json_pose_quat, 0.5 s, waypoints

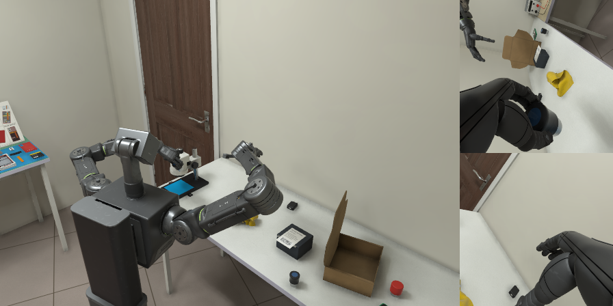R 501 -229 384, 34 6 -94, 92 17 34, 81, tips 13 -10 103, 18 89 104, 3 90 105, -11 90 102, -24 88 86. L 518 180 257, 53 -16 -83, 16 98 -9, 33, tips 12 -16 104, 20 -61 106, 5 -61 105, -9 -35 47, -18 -35 43. Base. Camera -716 -818 1156, 77 43 -47, 49 -87 0
{"right": {"position": [0.501, -0.229, 0.384], "rotation": [0.111, 0.632, 0.756, 0.133], "gripper": 0.081, "thumb": [0.013, -0.010, 0.103], "index": [0.018, 0.089, 0.104], "middle": [0.003, 0.090, 0.105], "ring": [-0.011, 0.090, 0.102], "little": [-0.024, 0.088, 0.086]}, "left": {"position": [0.518, 0.180, 0.257], "rotation": [0.283, 0.063, 0.955, -0.066], "gripper": 0.033, "thumb": [0.012, -0.016, 0.104], "index": [0.020, -0.061, 0.106], "middle": [0.005, -0.061, 0.105], "ring": [-0.009, -0.035, 0.047], "little": [-0.018, -0.035, 0.043]}, "base": [0.000, 0.000, 0.000]}

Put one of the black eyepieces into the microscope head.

{"left": {"position": [0.546, 0.277, 0.295], "rotation": [0.370, 0.046, 0.924, -0.085], "gripper": 0.018, "thumb": [0.014, -0.038, 0.099], "index": [0.019, -0.050, 0.103], "middle": [0.004, -0.050, 0.102]}}
